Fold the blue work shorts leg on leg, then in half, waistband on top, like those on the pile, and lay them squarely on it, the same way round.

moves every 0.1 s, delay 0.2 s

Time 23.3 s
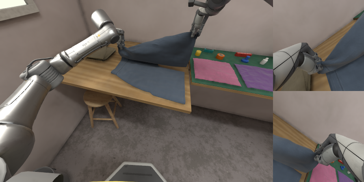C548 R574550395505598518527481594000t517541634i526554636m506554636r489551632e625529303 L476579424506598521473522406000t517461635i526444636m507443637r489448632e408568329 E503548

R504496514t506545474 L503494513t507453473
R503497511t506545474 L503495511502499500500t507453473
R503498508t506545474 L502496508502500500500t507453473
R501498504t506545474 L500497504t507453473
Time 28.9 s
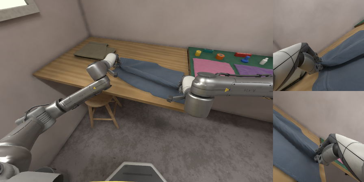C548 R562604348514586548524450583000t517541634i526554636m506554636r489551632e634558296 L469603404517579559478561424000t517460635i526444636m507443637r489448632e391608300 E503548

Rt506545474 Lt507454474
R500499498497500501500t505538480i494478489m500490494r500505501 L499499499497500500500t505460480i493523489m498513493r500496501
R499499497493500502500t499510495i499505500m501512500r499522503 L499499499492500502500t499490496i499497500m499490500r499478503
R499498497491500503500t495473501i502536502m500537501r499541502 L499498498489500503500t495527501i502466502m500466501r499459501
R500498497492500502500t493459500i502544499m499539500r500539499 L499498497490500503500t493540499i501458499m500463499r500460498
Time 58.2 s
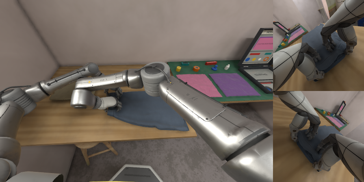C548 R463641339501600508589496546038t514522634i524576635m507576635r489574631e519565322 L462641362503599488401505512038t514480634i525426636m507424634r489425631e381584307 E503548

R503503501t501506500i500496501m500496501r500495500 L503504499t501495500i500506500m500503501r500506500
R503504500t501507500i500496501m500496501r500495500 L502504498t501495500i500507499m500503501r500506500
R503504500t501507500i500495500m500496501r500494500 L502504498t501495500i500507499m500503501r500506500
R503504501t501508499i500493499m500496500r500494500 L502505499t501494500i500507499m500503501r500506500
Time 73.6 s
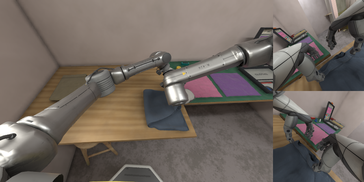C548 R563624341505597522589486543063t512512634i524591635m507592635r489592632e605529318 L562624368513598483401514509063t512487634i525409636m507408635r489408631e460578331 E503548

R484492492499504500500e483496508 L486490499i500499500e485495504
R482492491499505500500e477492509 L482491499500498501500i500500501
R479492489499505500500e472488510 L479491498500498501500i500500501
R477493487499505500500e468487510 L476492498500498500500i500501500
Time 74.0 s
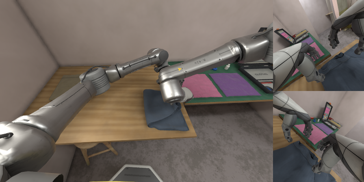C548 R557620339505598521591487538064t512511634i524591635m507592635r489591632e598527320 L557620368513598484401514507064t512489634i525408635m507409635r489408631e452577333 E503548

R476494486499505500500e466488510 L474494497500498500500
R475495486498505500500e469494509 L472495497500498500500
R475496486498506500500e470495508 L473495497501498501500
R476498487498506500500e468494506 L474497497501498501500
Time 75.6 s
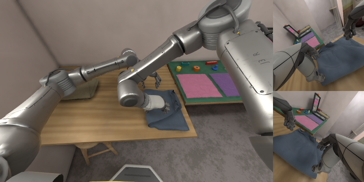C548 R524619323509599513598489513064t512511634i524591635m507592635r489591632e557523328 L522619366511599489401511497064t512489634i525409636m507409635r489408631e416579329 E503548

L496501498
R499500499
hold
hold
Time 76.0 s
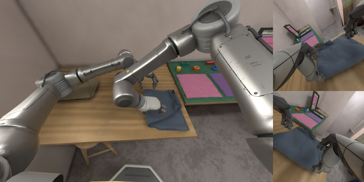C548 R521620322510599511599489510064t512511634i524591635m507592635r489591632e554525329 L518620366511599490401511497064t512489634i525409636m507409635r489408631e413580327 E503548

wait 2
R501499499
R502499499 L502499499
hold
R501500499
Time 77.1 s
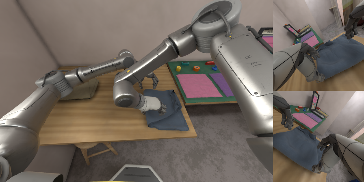C548 R521620322510599511599489510064t512511634i524591635m507592635r489591632e554525329 L519620366511599490401511497064t512489634i525409636m507409635r489408631e413580327 E503548

R496508499 L497507498
R496509499 L496509498
R496510499 L496510498
R496512499 L496512499500500499500
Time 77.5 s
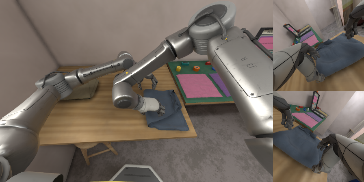C548 R519623322510599511599489510064t512511634i524591635m507592635r489591632e552528329 L517623366511599490401511497064t512489634i525409636m507409635r489408631e412582326 E503548

R496513499 L497513499
R497514499501500500500 L498514499
R499514499 L500514498
R500514499 L500514498
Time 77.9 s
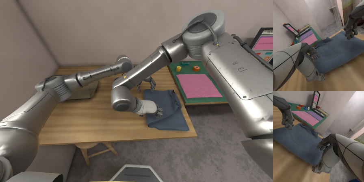C548 R517629322510599511599489510064t512511634i524591635m507592635r489591632e549533330 L516629366512599490401512497064t512489634i525409636m507409635r489408631e411585325 E503548

R501513499500500500500 L500514499
R501513499 L501513499
R501513499 L501512499
R500511499 L501511499
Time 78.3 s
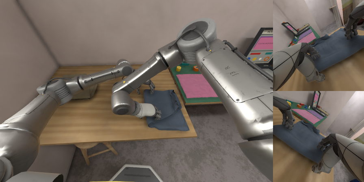C548 R517634322510599512599489510064t512511634i524591635m507592635r489591632e548536330 L515634366512599490401512497064t512489634i525409636m507409635r489408631e412588324 E503548

R500509499 L501510499
R501508499r500501500 L501507499
R501506499 L500505499
R501503499 L500503499
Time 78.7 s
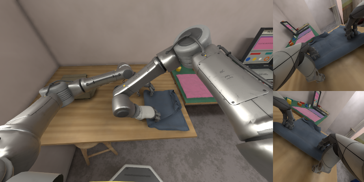C548 R517640322510599512599489510064t512511634i524591635m507592635r489591632e547541331 L515640366512599490401512497064t512489634i525409636m507409635r489408631e413591323 E503548

hold
Rm499500501 L501502499
hold
Rt500502501i500498501m500499501r500498500 Lt500498500i500501500m500501501r500502500
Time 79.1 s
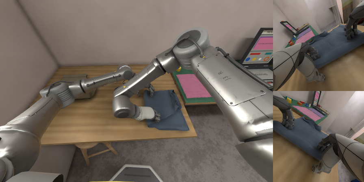C548 R517641323510599512599489510064t512511634i524591635m507591635r489592632e547542331 L515640366512599490401512497064t512489634i525409636m507409635r489408631e413591323 E503548

R503501499500500499500t501505500i500494500m500495500r500495500 L502502499500499499500t501495500i500504500m500505500r500505500
R504501499t501505500 L504502499i500505500m500505500
R505502500500500499500i500495500m500495500r500495500 L504502499500500499500t501495500i500505500m500505500r500505500
R505502500500500498500t501504500i500495500m500495500r500495500 L504502499500500499500t501495500i500505500m500505500r500505500
Ri500495500m500495500r500495500 L504502499500500498500i500505500m500505500r500505500
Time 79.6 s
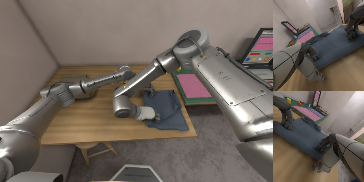C548 R518641323511599512599488510057t513514634i524586635m507588635r489587632e547542331 L516640366513599490401513496058t512487634i525413636m507413635r489412631e413592323 E503548

R504502499501500498500t501505500i500495500m500495500r500495500 L504502499t501496500i500506500m500505500r500505500
R505502500501500498500i500495500m499495500r500494500 L504503499500500498500t501496500i500506499m500505500r500505500
R505502500500500498500t501505500i500495500m499495500r500494500 L504503499t501496500i500506499m499505500r500505500
R504502500500500497500t501505500i500495500m500495500r500494500 L503503499499500498500t501495500i500505500m499505500r500505500
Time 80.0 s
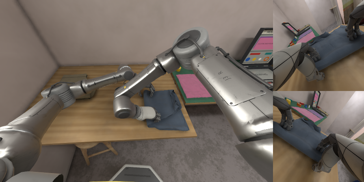C548 R519640323513598512598486510051t513514634i524580635m507582635r489581632e547542331 L518640366515598491401515497049t513484634i525420636m507418635r489418631e414592323 E503548

R504502500500500497500t501505500i500495500m500496500r500494500 L504503499499500497500m500505500r499505500
R504503499500500497500t501505500i500495500m500495500r500494500 L504503499500500497500t501495500i500504500m500505500r499505500
R504503499500500497500t501505500i500495500m500495500r500494500 L504503499500500497500t501495500i500505500m500505500r500505500
R505503500501500496500t501506500i500495500m500495500r500494499 L504504499500500497500i500505500m500505500r500505500
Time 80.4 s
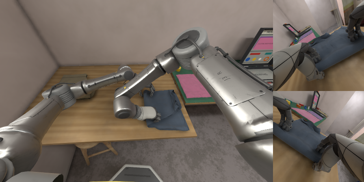C548 R520640323516598512598483510042t513517634i524574635m507577635r489573632e546542331 L519640366519598490402518497040t513481634i525426635m507424635r488424631e414594322 E503548

R505503500501500495500i500495500m500495500r500494499 L503504499500500497500t501495500i500504500m500505500r500505500
R504504500500500495500t501506500i500494500m500495500r500494500 L503504499500500496500i500505500m500505500r500505500
R504504500500500495500i500494500m500495500r500495500 L504504499500500495500t501495500i500505500m500505500r500505500
R506504500500500495500t501506501i500494500m500495500r500495500 L504504499500499495500t501495501i500505500m500505500r500505500
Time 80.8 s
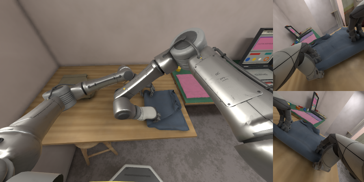C548 R521640323520597513597478510033t514520634i525568636m507571635r489566631e544542331 L520640367523597491403522497031t514478634i525432635m507429635r489430631e414595322 E503548

R506505500501500495500i500493500m500495500r500494500 L504505499500500496500i500506500m500506500r500506500
R506505500t501506501i500493500m500495500r500494500 L504506499t501494500i500506500m500506500r500506500
R506507500t501509500i500493500m500494500r500494500 L505506499t501493500i500506500m500506500r500506500
R507507501t502510500i500492499m500494500r500494499 L506507499t501492499i500507499m500507499r500507499
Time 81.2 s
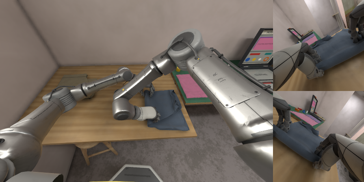C548 R523640324524596514596474510025t514522635i525561636m507565636r489559632e543543331 L521640367527596491404527497023t514475635i525438636m507435636r489435632e415597321 E503548

Rt501508499i500491498m500493499r500494499 Lt500498500i499507499m500507499r500507499
R505507500t501505499m500493499 Li499507499m500507499r500507499
Rm499493499 Li499507499m499507499r500506499
Rm499494500r500498500 Lt501495500i499503499m499503499r500507499
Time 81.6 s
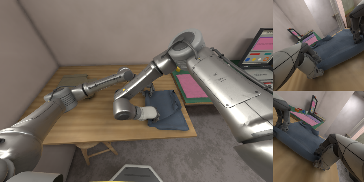C548 R523640324524596514596474510017t514524635i526554636m507559636r489553632e544543331 L522640367527596491404527497016t514474635i525444636m507440636r489441632e415597321 E503548

Rt501507499m500498499 Lt502484497i498507497m499505497
R504507500499500498500t502517497i497492497m500496497 Lt503474493i497512495m500507496
Rt503527494i496487495m499493496 L502507499t503469490i496515493m500509495r500506497
Rt504533491i495484493m499491496 Lt503472491i496514494
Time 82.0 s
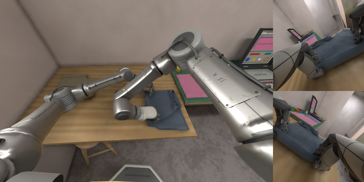C548 R523640324525596514596474510015t514524634i526553635m507557636r489552632e543543331 L522640367528596491404527497010t515471634i525447635m506443635r488444633e415597321 E503548

Rt503530491 Lt503473492i498515494
Rt503528491m500491496 Lt503473491m499507497
Rt503528491 L500505500499499500500t503472491i502515494m499508498
Rt503528491m499490496 Lt503471490
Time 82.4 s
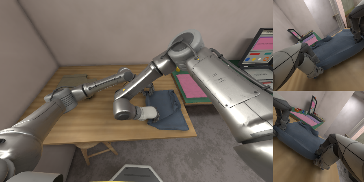C548 R524640324526596513596473510007t515530634i525551635m507556635r489551632e543543331 L523640366528596491404528497007t515470634i518448635m507445634r488446631e415598321 E503548

R502503500t503528491 L500504500t503471490i499515493m499508497
R502500500t503528491 L501500500t503470490i494512494m499509496
R503496500t503528491 L501496500t503469490
R504491500500500501500t503528491m499490496 L502491500500500501500t504469490
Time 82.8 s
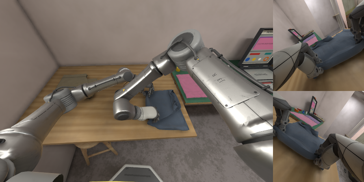C548 R524640324526596513596473510006t515531634i525551635m507555636r489552632e543543331 L523640366528595491404528496006t515470634i525451634m506446635r488446631e414597321 E503548

R504487499t503527491 L502487499500500502500t504468490
R504484498500500501500t502524493i497488495e503481499 L502483498t504468490i494509496
R504482499500500502500t502517496i498492497m498494498e500473497 L503481498500501501500t504468490
R504481499500500502500t501514497i497494498e501472496 L503480499500501502500t504469489i496512494m500508496
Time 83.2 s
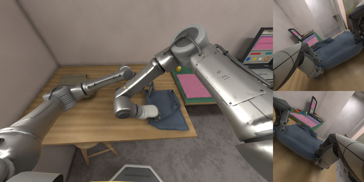C548 R525636323525596513596474510004t516532634i525551635m508554636r489552632e544539330 L523636366527596491404526496005t515470635i526452634m506447635r488447631e414596321 E503548

R505481499500500502500t502515496 L504481499500500503500t504470490i501515494
R506481500500500502500t502515496m500494497 L505481499t503470489e504486508
R506481500500500502500t502515496 L506480499500500502500t503470490i494513494
R506481499499500502500t501515496 L506481499500500502500t504469489m499509496
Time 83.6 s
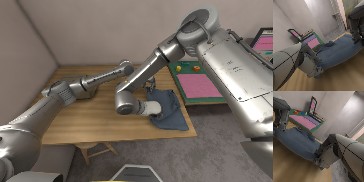C548 R526628323522597513597477510004t515532635i525552635m506553637r489552632e545529329 L524628366524597490403523496004t515469635i527450634m507447635r488448631e415591323 E503548

R506483499499500502500t501515496 L506482499500500503500t504469489
R505484499500500502500t501515496 L506484499t504469489i493511495
R505486499500500502500t501515496 L506485499500500502500t504469489
R505487499t502515496 L505487499t504469489
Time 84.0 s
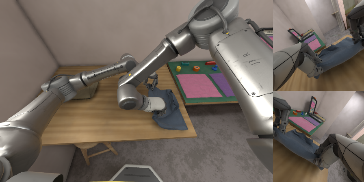C548 R528621323519597512597480511004t515532635i524552635m507553636r489552632e551522328 L526621366520597490402520496004t515469635i528450634m508447635r488447631e416585326 E503548

R504490499500500501500t502515496 L504489500500500501500t504469489i494513494
R503492499500500501500t502515496 L503492499500501501500t504469489
R502494499500501501500t502515496 L502494499t504469489
Rt502515496 L501496499500500501500t504469489i493511495
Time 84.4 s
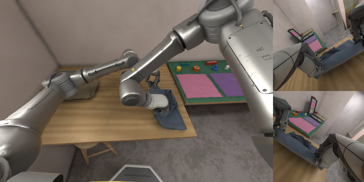C548 R530616323517598512598482511004t515532635i524552635m507553636r489552632e556516327 L528616366519598490402518497004t515469635i527450634m508447635r488448631e419581329 E503548

Rt502515496 Lt504469489
Rt502515496 Lt504469489i495513494
Rt502515496 Lt504469489i499515493
Rt502515496 Lt504469489
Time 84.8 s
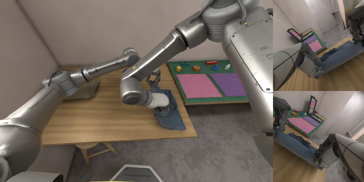C548 R530615323516598512598482510004t515532635i524552635m507553636r489552632e557516326 L528615366518598490402517497004t515469635i522449635m508448635r488448631e419580329 E503548

Rt502515496 Lt504469489i496514493
Rt502515496 Lt504469489
Rt502515496 Lt504469489
Rt502515496 Lt504469489i495513494
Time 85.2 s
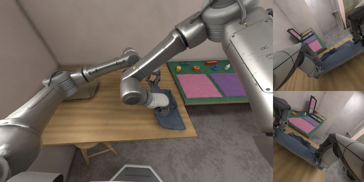C548 R530615323516598512598482510004t515532635i524552635m507553636r489552632e557516326 L528615366518598490402518496004t515469635i526449635m508448635r488448631e419580329 E503548

Rt502515496 L501499499t504469489
R501496499500499501500t502515496 L501496499t504469489i496515493
R501491499t502515496 L501491499500500501500t503470489
R501487499500500502500t502515496 L501487499t503470489
